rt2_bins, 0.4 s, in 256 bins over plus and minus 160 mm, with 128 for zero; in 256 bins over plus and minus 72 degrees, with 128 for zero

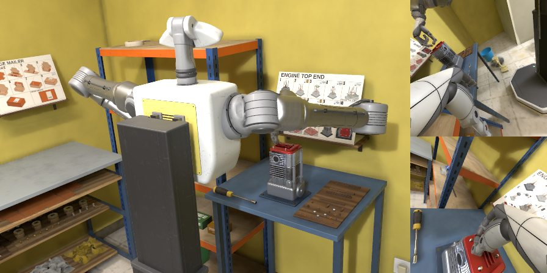R 560 -10 255, 2 4 -100, 74 67 4, 0, tips 18 42 123, 19 62 124, 7 48 69, -11 46 62. L 311 360 116, 0 0 -100, -30 95 0, 74, tips 9 10 133, 16 -112 134, 6 -47 81, -11 -43 72. Base. Camera -827 -788 817, 73 61 -31, 62 -78 -8

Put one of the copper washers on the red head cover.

0 124 130 128 128 129 129 255 128 127 128 128 130 129 128 128 131 128 127 130 128 128 128 128 128 128 73 128 128 128 128 128 128 128 128 128 128 128 128 128 128 128
